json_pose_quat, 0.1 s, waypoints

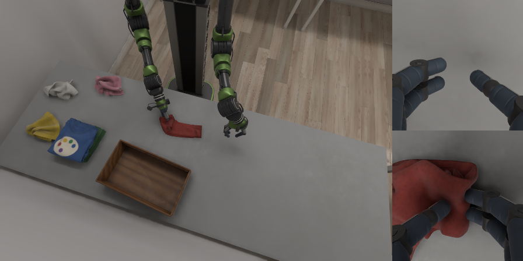R 459 -5 802, 22 14 -97, -75 -60 -26, 16, tips 0 -17 146, 12 16 147, -12 16 147. L 519 400 906, 18 -1 -98, -3 100 -1, 26, tips 0 22 146, 12 -21 147, -12 -21 147. Base. Camera 870 273 1835, -33 -7 -94, -23 97 1
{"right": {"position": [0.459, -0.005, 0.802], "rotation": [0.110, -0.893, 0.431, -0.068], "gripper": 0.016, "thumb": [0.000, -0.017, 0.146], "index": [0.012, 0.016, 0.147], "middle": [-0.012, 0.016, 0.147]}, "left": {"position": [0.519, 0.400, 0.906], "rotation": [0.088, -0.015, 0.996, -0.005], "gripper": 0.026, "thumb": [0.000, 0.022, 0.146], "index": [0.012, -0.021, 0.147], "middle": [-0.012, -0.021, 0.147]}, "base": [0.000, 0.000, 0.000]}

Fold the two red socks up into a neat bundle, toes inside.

{"right": {"position": [0.462, -0.002, 0.802], "gripper": 0.006, "thumb": [0.000, -0.011, 0.146], "index": [0.012, 0.011, 0.147], "middle": [-0.012, 0.011, 0.147]}, "left": {"thumb": [0.000, 0.024, 0.146]}}
